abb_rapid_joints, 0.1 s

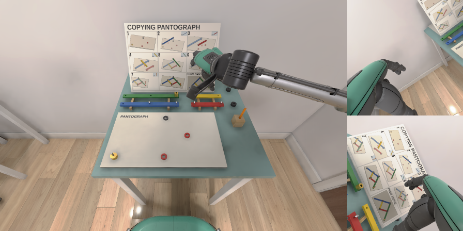R joints 83 50 -77 120 22 -64 44, 587 -105 184, 52 -18 -84, 78 49 38, 96, tips 15 -12 123, 24 105 124, 6 106 125, -10 41 67, -21 39 59. L joints -58 67 106 120 96 -90 8, 339 468 322, 0 0 -100, -100 0 0, 96, tips 15 12 123, 24 -105 124, 6 -106 125, -10 -40 66, -21 -39 60. Torso joints 209. Base. Head 0 40. Camera 156 0 472, 64 0 -77, 0 -100 0
T_ROB_R: MoveAbsJ [83.0,50.1,-77.4,119.8,22.5,-64.4,44.3], vmax, fine, tool0;
T_ROB_R: g_MoveTo 96.0;
T_ROB_R: Set_thumb [15.1,-12.3,123.0];
T_ROB_R: Set_index [23.9,105.4,124.3];
T_ROB_R: Set_middle [6.1,106.3,125.3];
T_ROB_R: Set_ring [-10.2,40.5,66.6];
T_ROB_R: Set_little [-21.1,38.7,59.5];
T_ROB_L: MoveAbsJ [-57.9,67.0,106.4,120.4,96.4,-89.8,8.1], vmax, fine, tool0;
T_ROB_L: g_MoveTo 96.0;
T_ROB_L: Set_thumb [15.1,12.3,123.0];
T_ROB_L: Set_index [23.9,-105.4,124.4];
T_ROB_L: Set_middle [5.9,-106.2,125.3];
T_ROB_L: Set_ring [-9.7,-40.0,66.2];
T_ROB_L: Set_little [-21.1,-38.8,60.1];
Set_torso [208.6];
Set_base [0.0,0.0,0.0];
Set_head [0.0,40.4];

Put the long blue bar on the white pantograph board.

T_ROB_R: MoveAbsJ [81.1,50.4,-73.6,117.3,34.3,-72.2,51.7], vmax, fine, tool0;
T_ROB_R: Set_thumb [14.9,-12.0,123.1];
T_ROB_R: Set_index [23.1,105.6,124.2];
T_ROB_R: Set_middle [6.0,106.3,125.3];
T_ROB_R: Set_ring [-10.4,40.8,66.7];
T_ROB_R: Set_little [-21.2,38.8,59.5];
T_ROB_L: Set_thumb [15.0,12.0,123.1];
T_ROB_L: Set_index [23.1,-105.7,124.2];
T_ROB_L: Set_middle [6.0,-106.2,125.3];
T_ROB_L: Set_ring [-10.3,-39.5,66.3];
T_ROB_L: Set_little [-20.8,-38.8,60.0];
Set_base [0.0,0.2,0.0];
